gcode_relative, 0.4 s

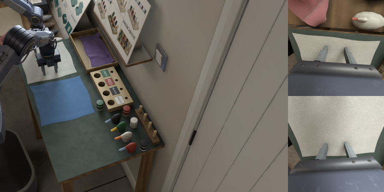R 455 35 13, 0 0 -100, 100 -10 0, 50. L 472 207 13, 0 0 -100, 99 -11 0, 50. Base. Camera 93 -1202 1362, 40 50 -76, 85 -52 11

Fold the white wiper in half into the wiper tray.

T1 G91 G1 X0.1 Y-0.2 Z-1.4 A0.0 B0.0 C0.0 S45.9
T2 G91 G1 X-0.3 Y0.0 Z-2.1 A0.0 B0.0 C0.0 S46.6
